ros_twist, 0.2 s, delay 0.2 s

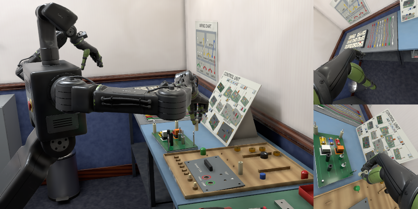R 559 -102 135, 4 0 -100, 82 57 3, 6, tips 15 36 124, 23 54 126, 6 59 125, -10 43 56, -22 42 51. L 300 501 321, -1 0 -100, -94 -35 1, 96, tips 15 12 123, 21 -106 124, 4 -106 125, -13 -107 122, -28 -104 102. Base. Camera -176 -1339 579, 40 88 -25, 90 -42 -5

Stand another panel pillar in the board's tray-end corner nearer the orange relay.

right_twist: {linear: {x: 0.001, y: 0.002, z: -0.025}, angular: {x: 0.00, y: 0.00, z: 0.00}}
right_gripper: {position: 0.000}
right_thumb: {thumb_x: 0.000, thumb_y: 0.000, thumb_z: 0.000}
right_index: {index_x: 0.000, index_y: 0.000, index_z: 0.000}
right_middle: {middle_x: 0.000, middle_y: 0.000, middle_z: 0.000}
right_ring: {ring_x: 0.000, ring_y: 0.000, ring_z: 0.000}
right_little: {little_x: 0.000, little_y: 0.000, little_z: 0.000}
left_twist: {linear: {x: 0.000, y: -0.003, z: 0.001}, angular: {x: 0.00, y: 0.00, z: 0.00}}
left_gripper: {position: 0.096}
left_thumb: {thumb_x: 0.000, thumb_y: 0.000, thumb_z: 0.000}
left_index: {index_x: 0.000, index_y: 0.000, index_z: 0.000}
left_middle: {middle_x: 0.000, middle_y: 0.000, middle_z: 0.000}
left_ring: {ring_x: 0.000, ring_y: 0.000, ring_z: 0.000}
left_little: {little_x: 0.000, little_y: 0.000, little_z: 0.000}
cmd_vel: {linear: {x: 0.000, y: 0.000}, angular: {z: 0.00}}
